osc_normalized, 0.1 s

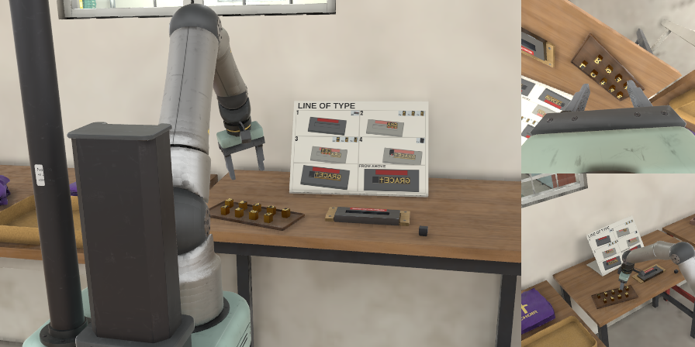R 674 55 161, 31 -5 -95, -51 84 -21, 70. Base. Camera -883 -385 608, 93 24 -27, 24 -97 -3

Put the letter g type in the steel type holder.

[0.035, 0.001, -0.036, -0.082, 0.077, 0.125, 0.46, 0.000, 0.000, 0.000]
